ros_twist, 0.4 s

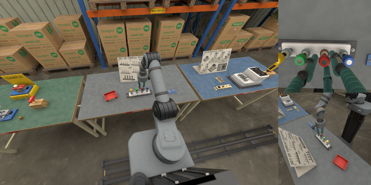R 650 1 102, 0 1 -100, 69 -72 -1, 35. Camera 13 155 880, 60 -11 -80, -18 -98 0

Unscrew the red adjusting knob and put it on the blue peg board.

twist: {linear: {x: -0.001, y: -0.001, z: 0.002}, angular: {x: -0.01, y: 0.01, z: -1.58}}
gripper: {position: 0.021}
